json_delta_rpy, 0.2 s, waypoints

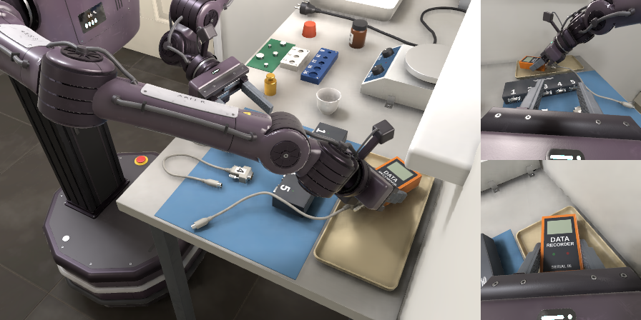R 757 -31 788, 35 67 -66, 89 -46 0, 60. L 509 -54 871, 93 -29 -25, -31 -95 -5, 55. Camera 811 -614 1404, -36 60 -71, 87 48 -3

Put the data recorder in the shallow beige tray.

{"right": {"position": {"x": 0.4, "y": 0.0, "z": -6.7}, "rotation": {"roll": -0.3, "pitch": -0.3, "yaw": 0.0}, "grip": 0.45}, "left": {"position": {"x": 0.1, "y": 0.1, "z": 0.0}}}
